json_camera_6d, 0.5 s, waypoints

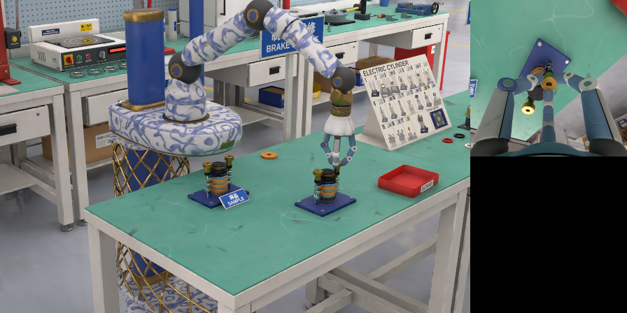R 305 15 2024, -1 94 35, 71 26 -65, 21, tips 0 -18 146, 16 10 146, -17 9 146. Base. Camera 848, 1 -94 -35
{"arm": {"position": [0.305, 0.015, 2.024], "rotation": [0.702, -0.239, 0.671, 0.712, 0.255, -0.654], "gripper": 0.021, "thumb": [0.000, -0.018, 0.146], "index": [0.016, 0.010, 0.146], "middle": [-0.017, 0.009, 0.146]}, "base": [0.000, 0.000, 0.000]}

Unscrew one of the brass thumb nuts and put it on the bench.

{"arm": {"position": [0.305, 0.015, 2.022], "rotation": [-0.369, -0.331, 0.868, 0.929, -0.115, 0.351], "gripper": 0.006, "thumb": [0.000, -0.005, 0.140], "index": [-0.002, -0.002, 0.135], "middle": [0.004, 0.001, 0.135]}, "base": [0.000, 0.000, 0.000]}
